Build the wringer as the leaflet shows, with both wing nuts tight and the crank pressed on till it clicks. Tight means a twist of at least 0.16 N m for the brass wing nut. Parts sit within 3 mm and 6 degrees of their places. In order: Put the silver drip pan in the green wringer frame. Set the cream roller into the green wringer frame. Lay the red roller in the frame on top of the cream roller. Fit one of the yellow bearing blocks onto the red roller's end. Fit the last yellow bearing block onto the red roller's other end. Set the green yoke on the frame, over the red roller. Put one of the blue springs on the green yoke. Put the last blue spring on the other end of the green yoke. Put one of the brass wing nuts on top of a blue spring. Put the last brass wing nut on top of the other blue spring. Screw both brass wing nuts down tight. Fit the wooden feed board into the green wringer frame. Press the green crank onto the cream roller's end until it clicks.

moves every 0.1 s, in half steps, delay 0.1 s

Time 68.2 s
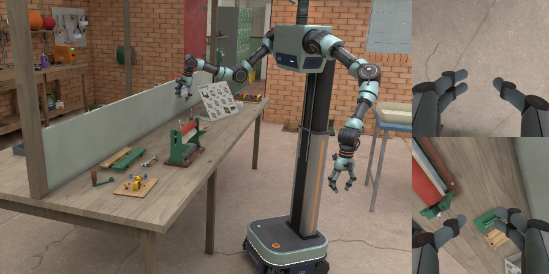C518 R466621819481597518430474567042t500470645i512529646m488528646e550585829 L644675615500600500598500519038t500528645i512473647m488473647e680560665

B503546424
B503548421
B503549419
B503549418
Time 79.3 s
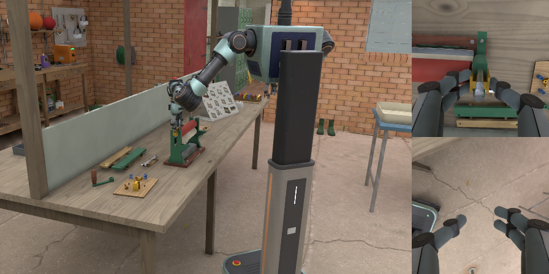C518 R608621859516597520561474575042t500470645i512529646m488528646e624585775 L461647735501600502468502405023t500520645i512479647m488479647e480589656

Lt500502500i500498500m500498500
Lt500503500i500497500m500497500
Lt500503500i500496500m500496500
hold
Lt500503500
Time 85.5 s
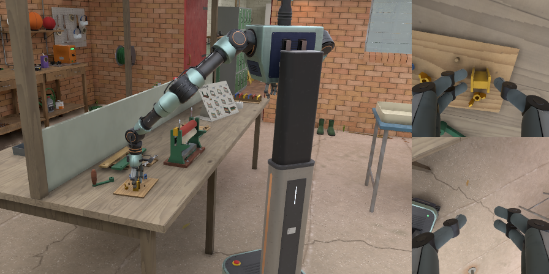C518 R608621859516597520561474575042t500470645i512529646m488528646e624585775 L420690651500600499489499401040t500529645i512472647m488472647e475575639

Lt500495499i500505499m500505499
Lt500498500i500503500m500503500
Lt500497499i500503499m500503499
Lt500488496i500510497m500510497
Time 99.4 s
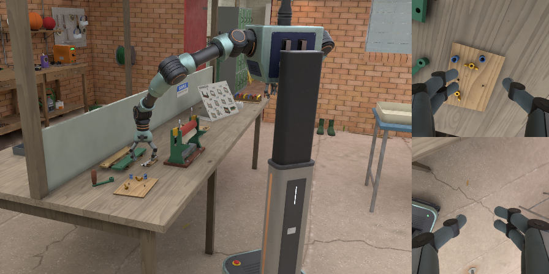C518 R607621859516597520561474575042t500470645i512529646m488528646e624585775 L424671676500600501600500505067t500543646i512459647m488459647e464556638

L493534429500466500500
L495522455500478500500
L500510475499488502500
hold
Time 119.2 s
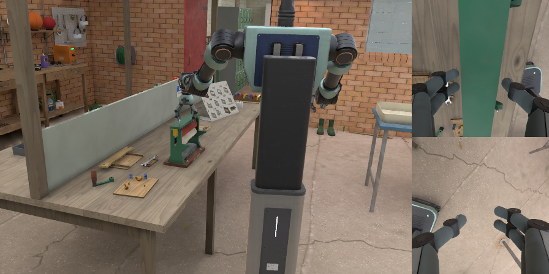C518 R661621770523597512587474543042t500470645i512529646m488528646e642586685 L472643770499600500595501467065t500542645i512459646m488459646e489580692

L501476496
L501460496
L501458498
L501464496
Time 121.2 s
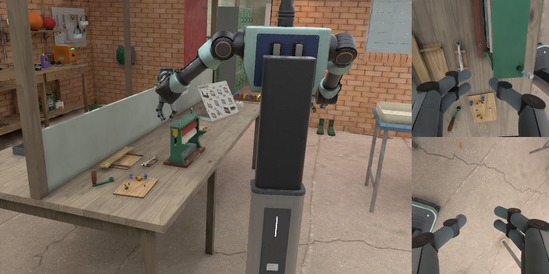C518 R661621770523597512587474543042t500470645i512529646m488528646e642585686 L446635736499600500589501454025t500521645i512479646m488479647e456579657

L466546414501508498500t500507503i500496502m500497502
L470552415501508498500
L473558420500506500500m500495501
L476564423500504500500m500498500
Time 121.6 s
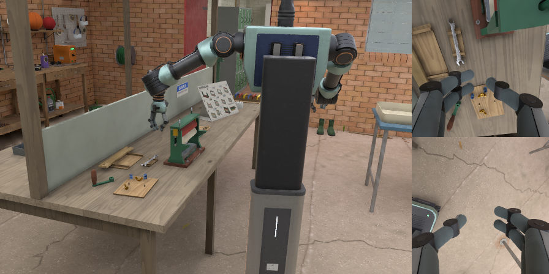C518 R661621769523597512587474543042t500470645i512529646m488528646e642585686 L438645718500600500586500449020t500519645i512481646m488482647e445568641

L480566424
L478568424500502500500
L476570423500504500500
L480568424
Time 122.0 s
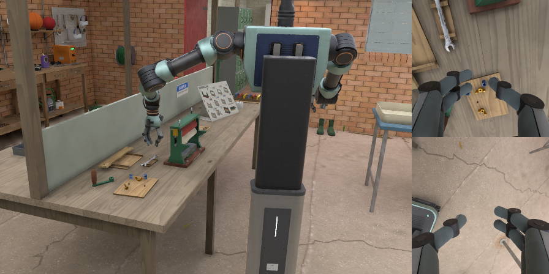C518 R661621770523597512587474543042t500470645i512529646m488528646e642585686 L432660702500600500585500447024t500521646i512480647m488480647e442564632

L481566427500502500500
L481562433499502502500
L488544452499502502500
L492526470500502500500
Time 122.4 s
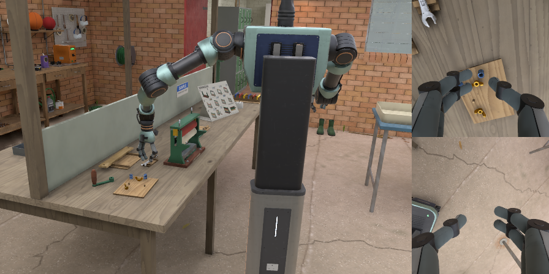C518 R661621769523597512587474543042t500470645i512529646m488528646e642585686 L427675687500600500583500445024t500521646i512479647m488480647e446568626

L498510485
hold
hold
hold
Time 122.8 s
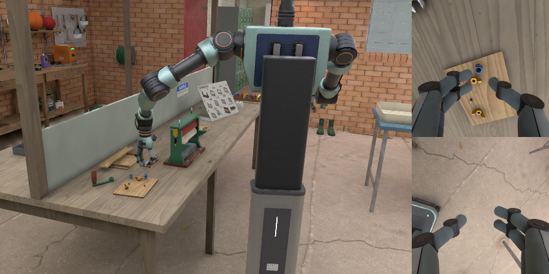C518 R661621770523597512587474543042t500470645i512529646m488528646e642585686 L426679683500600500583500444024t500521646i512479647m488480647e447570624

L499524497502502501500
L499550497
L503550497
L503538499499502502500
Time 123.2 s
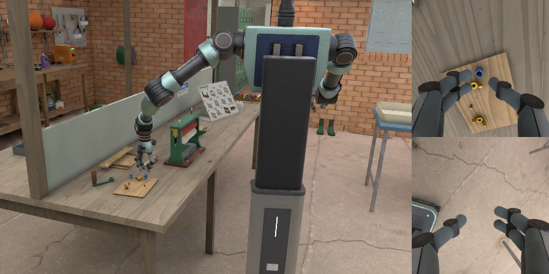C518 R661621769523597512587474543042t500470645i512529646m488528646e642585686 L426686683500600500582500443024t500521646i512479647m488480647e451576625

L501530498
L501524496
L501516496
L503510499
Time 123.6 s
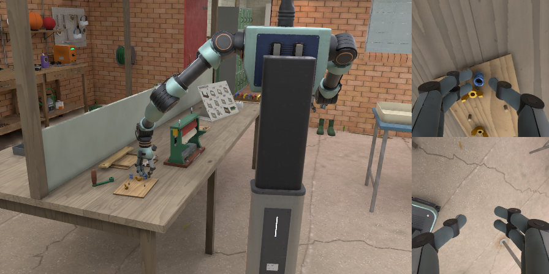C518 R661621770523597512587474543042t500470645i512529646m488528646e642585686 L426692682500600500582500443024t500521646i512479647m488480647e456583628

hold
hold
Lt500495500i500505500m500504500
Li500506500m500505500
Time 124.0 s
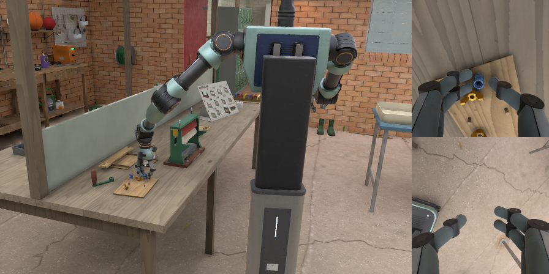C518 R661621770523597512587474543042t500470645i512529646m488528646e642585686 L426694683499600500582500443024t500521646i512480647m488480647e457585629

Lt500494500i500506500m500505500
Lt500494500i500506500m500505500
Lt500495500i500506500m500505500
Lt500495500i500506500m500505500
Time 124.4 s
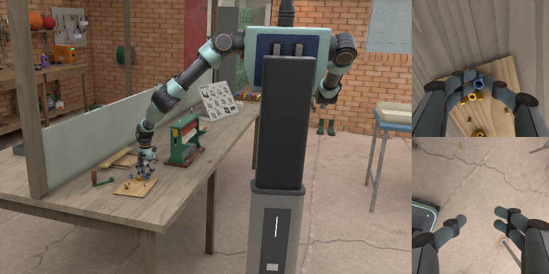C518 R661621770523597512587474543042t500470645i512529646m488528646e642585686 L426694683499600500582500443012t500515646i512486647m488485647e457585629

Lt500500499i500501499m500505500
Lt500497498i500503498m500501499
Lt500493497i500505498m500503498
Lt500490497i500506498m500504498
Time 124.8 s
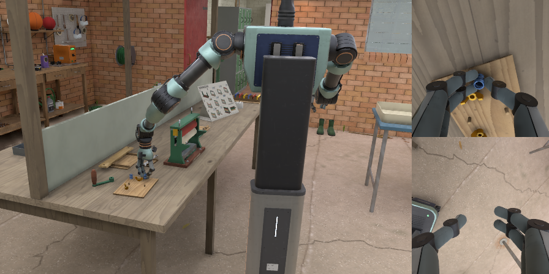C518 R661621770523597512587474543042t500470645i512529646m488528646e642585686 L426694683499600500582500443008t500513645i512488647m488488647e457585629

Lt500493498
hold
hold
L501486498
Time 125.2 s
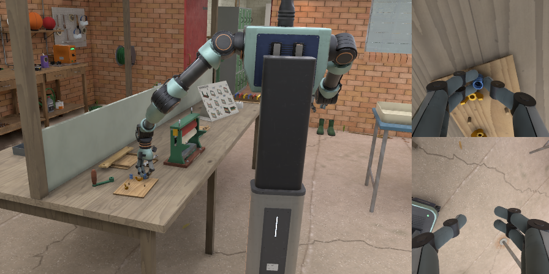C518 R661621770523597512587474543042t500470645i512529646m488528646e642585686 L426694683499600500582500443006t500512645i512489647m488488646e457585629

L501472498
L503452499
L505436504500502500500
L512424514500508500500
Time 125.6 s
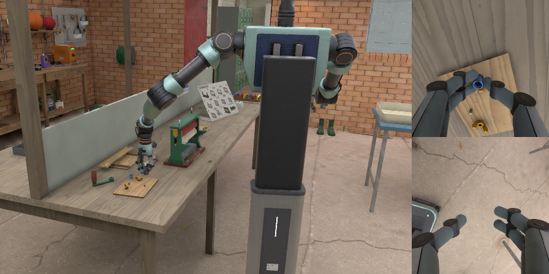C518 R661621770523597512587474543042t500470645i512529646m488528646e642585686 L426688683499600500582501443006t500512645i512489647m488488646e454580626

L521418526501514498500
L529416536501518498500
L534416546500522500500t500493497i500507498m500506498
L537418549500524500500
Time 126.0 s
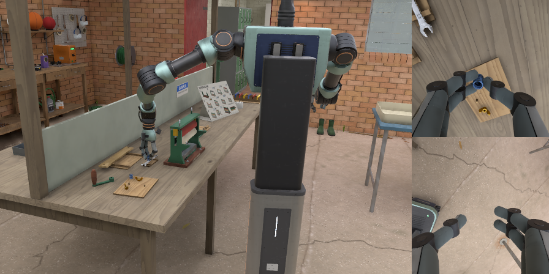C518 R661621769523597512587474543042t500470645i512529646m488528646e642585686 L431669690499600500575501434006t500512645i512489647m488488646e443564626

L541416550500524500500
L543420551500526500500
L544422554501526498500
L544426554501526498500
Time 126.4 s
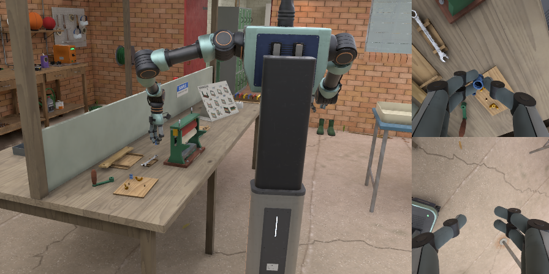C518 R661621770523597512587474543042t500470645i512529646m488528646e642585686 L440652702499600500560501420006t500512645i512489647m488489646e437550634

L546426554500528500500
L547428557500528500500
L549428557500528500500
L551434558500526500500t500492497i500507497
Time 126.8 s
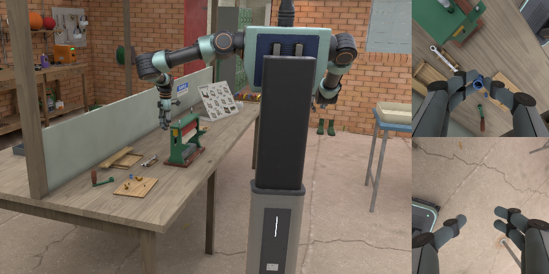C518 R661621770523597512587474543042t500470645i512529646m488528646e642585686 L448638713500600500545500411006t500512645i512489647m488489646e438552638

L552440560500526500500
L558450564500524500500
L556464562500520500500m500506497
L541488542500514500500
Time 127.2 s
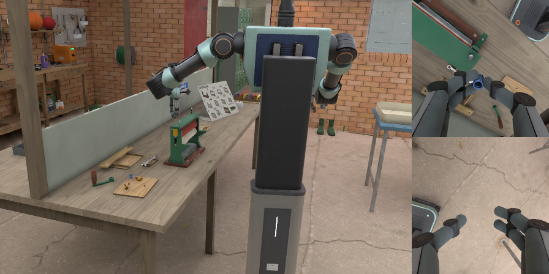C518 R661621770523597512587474543042t500470645i512529646m488528646e642585686 L461624729500600500525500403006t500512645i512489647m488489646e449573648

L521508519
L506510502
hold
hold
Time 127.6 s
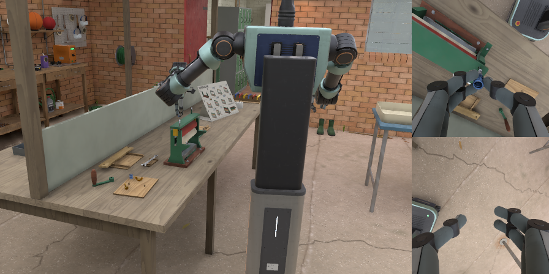C518 R662622770523597512587474543042t500470645i512529646m488528646e642585686 L465625734500600500520500402005t500512646i512489647m488489646e458582655

hold
hold
hold
L503498499
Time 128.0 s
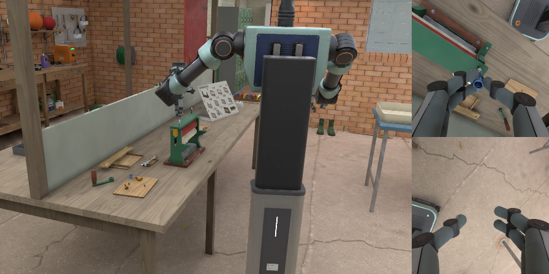C518 R661621770523597512587474543042t500470645i512529646m488528646e642585686 L465625733500600500521500402005t500512646i512489647m488489646e458582655

hold
L501498496
hold
hold
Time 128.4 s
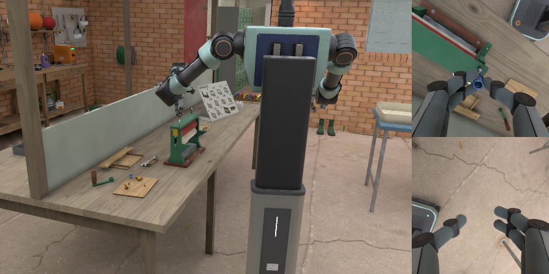C518 R661621770523597512587474543042t500470645i512529646m488528646e642585686 L465625734500600500521500402005t500512646i512489647m488489646e458582655

hold
L503498497501502503500
L506500495
L504506495
L502514494501500503500
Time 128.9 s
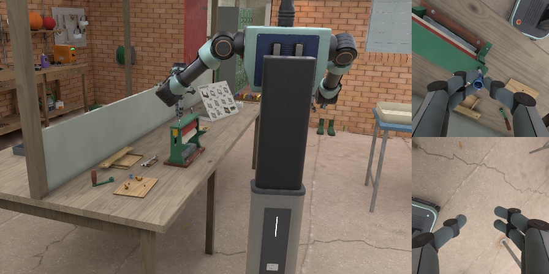C518 R661621770523597512587474543042t500470645i512529646m488528646e642585686 L465626733499600501520501402005t500512646i512489647m488489646e458583655

L503518497
L503520499
L501522498
L501522496
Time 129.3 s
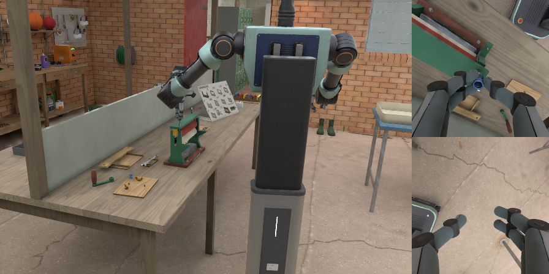C518 R661621770523597512587474543042t500470645i512529646m488528646e642585686 L465631733498600501520501402005t500512646i512489647m488489646e460585654

L503520497
L501520496
L501520496
L501518498
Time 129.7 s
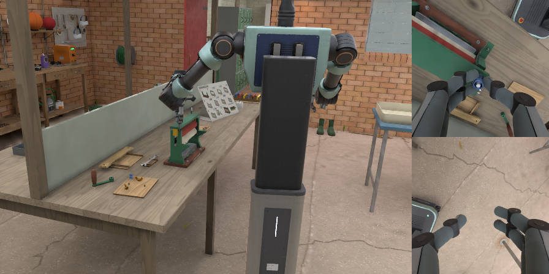C518 R661621770523597512587474543042t500470645i512529646m488528646e642585686 L465635733498600501520501402005t500512646i512489647m488489646e462587653

L501512498
L501506498
hold
L503498497
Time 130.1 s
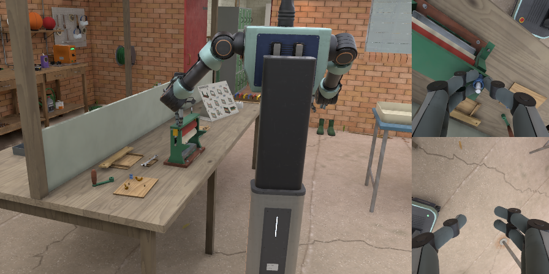C518 R661621770523597512587474543042t500470645i512529646m488528646e642585686 L465638733498600501520501402005t500512646i512489647m488489646e463588653

hold
hold
Lt500494497i500505498m500504499
L501498498t500498499i500502499m500501499
Lt500501500i500499500m500499500
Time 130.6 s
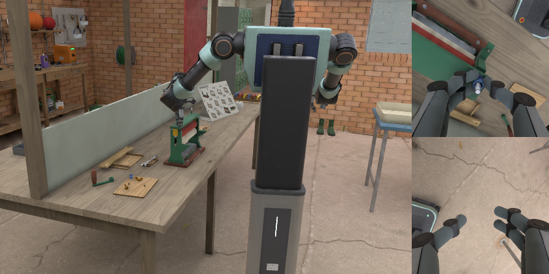C518 R661621770523597512587474543042t500470645i512529646m488528646e642585686 L466638733498600501520502402005t500512646i512489647m488489646e463588653

Lt500502500i500498500m500498500
Lt500503500i500497500m500497500
Lt500504500i500496500m500496500
Lt500506500i500493500m500493500
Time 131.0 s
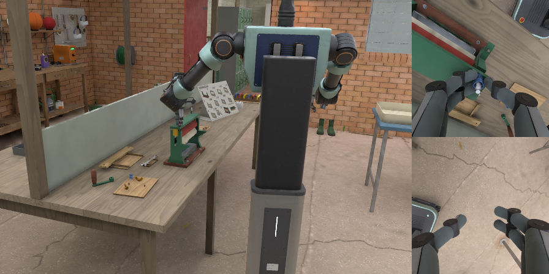C518 R661621770523597512587474543042t500470645i512529646m488528646e642585686 L465638733498600501520502402009t500514646i512487647m488487646e464588653

Li500495500m500496501
hold
hold
hold
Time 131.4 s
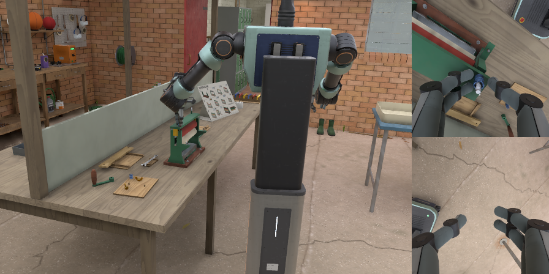C518 R661621770523597512587474543042t500470645i512529646m488528646e642585686 L465639733498600501520502402021t500520646i512481647m488481647e464588653

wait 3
L501494496
L501486496
L501476498
L501456498
L498438493500502500500t500501500i500498500m500498500
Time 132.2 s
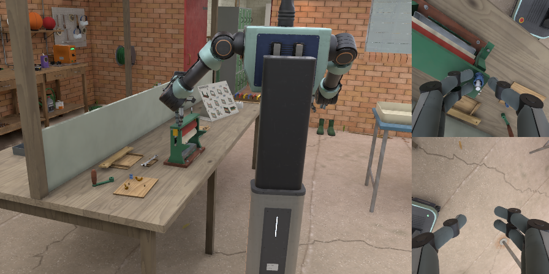C518 R661621770523597512587474543042t500470645i512529646m488528646e642585686 L465636733498600501520502402022t500520646i512481647m488481647e462587653

L480446471500508500500
L462470446500516500500t500501500i500499500
L452510433499522497500
L449546430499524497500
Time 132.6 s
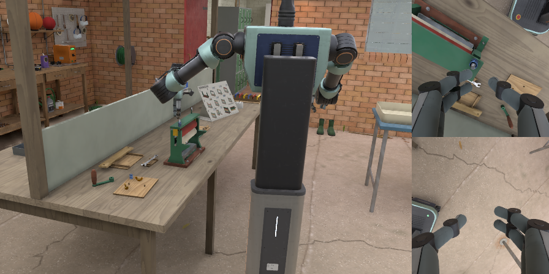C518 R662622770523597512587474543042t500470645i512529646m488528646e642585686 L461626728498600501513502401024t500521646i512480647m488480647e450575648

L447564429500524500500
L449566434500524500500
L453568437501526498500
L453572435501526498500
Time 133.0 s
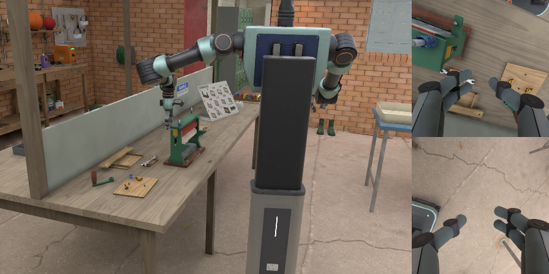C518 R661621769523597512587474543042t500470645i512529646m488528646e642585686 L450639713499600501495501400025t500521646i512480647m488480647e439556638

L455574436500522500500
L458574439500520500500
L462578440500522500500
L462584440500522500500
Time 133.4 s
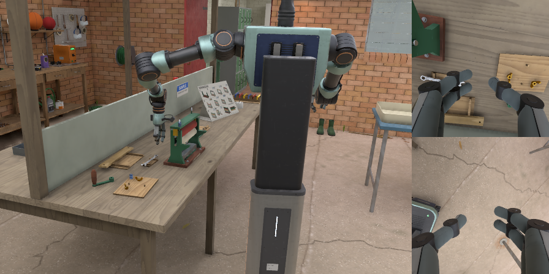C518 R661621770523597512587474543042t500470645i512529646m488528646e642585686 L441654702500600501480501402025t500521646i512480647m488480647e438553632

L466580448500520500500
L469574451499518502500
L478554462499514502500
L489532476499508502500
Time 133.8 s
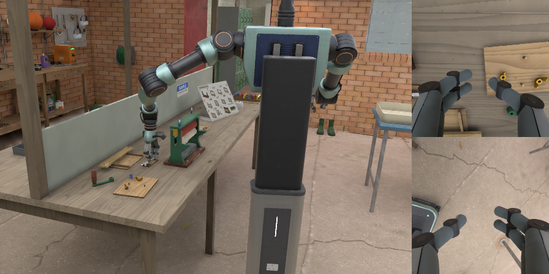C518 R661621769523597512587474543042t500470645i512529646m488528646e642585686 L432672689501600501464501407025t500521646i512480647m488480647e445568625

L495514488
L499502496500502500500
hold
hold
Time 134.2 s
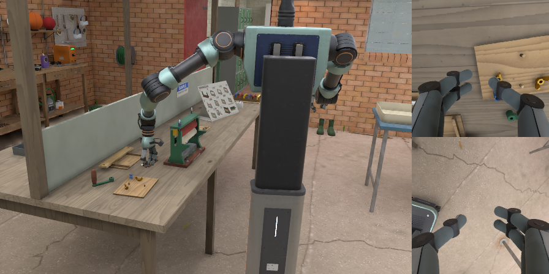C518 R661621770523597512587474543042t500470645i512529646m488528646e642585686 L430679685500600500459500409025t500521646i512480647m488480647e448572624

hold
B506500506
B517499517
B529499528
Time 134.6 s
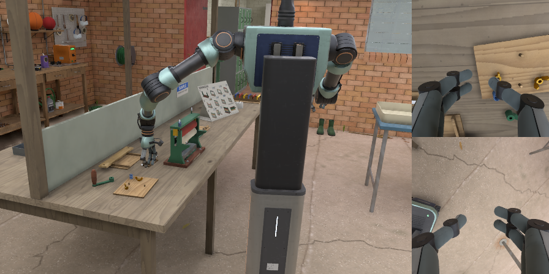C518 R659621771523597512586474544042t500470645i512529646m488528646e641585687 L429678684500600501460501408025t500521646i512480647m488480647e448572624

B540499538
B549499546
B554499552
B557500555
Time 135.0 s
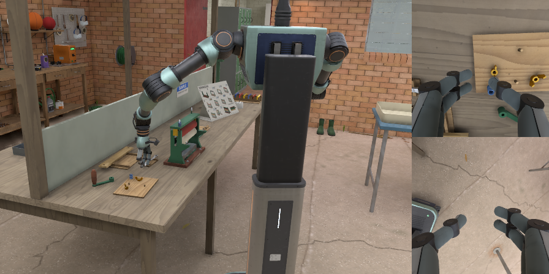C518 R644621795521597515581474552042t500470645i512529646m488528646e634585710 L424678684500600501470501405025t500521646i512480647m488480647e449572627

B557500555
B556500555
B551500551
B543500543
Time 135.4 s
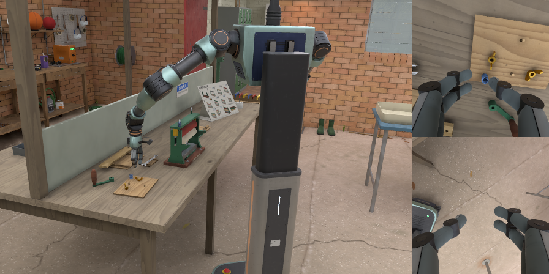C518 R609621834519597518570474567042t500470645i512529646m488528646e618585744 L413679684500600500488500401025t500521646i512480647m488480647e449572630

B534500534
B523499523
B512499512
hold
